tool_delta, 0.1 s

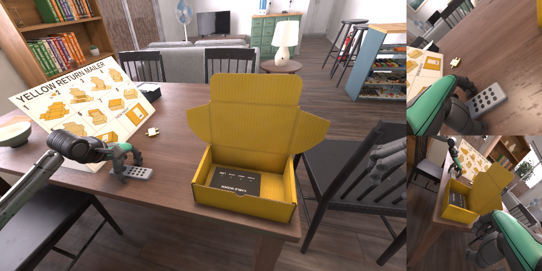R 319 297 209, -18 97 13, -72 -22 66, 34, tips 15 22 124, 21 71 125, 4 71 125, -13 72 122, -27 74 110. L -267 421 400, 1 100 0, -25 0 -97, 64, tips 15 -8 125, 24 -88 126, 6 -87 125, -11 -40 66, -21 -39 59. Base. Head 18 22. Camera 1186, -5 60 80, 100 8 0

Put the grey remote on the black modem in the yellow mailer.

R500500500500500500499t500500500i500499500m500500500r500500500l500500500 L500500500500500500493t500496500i500504500m500504500r501500499l500499500 B500500500
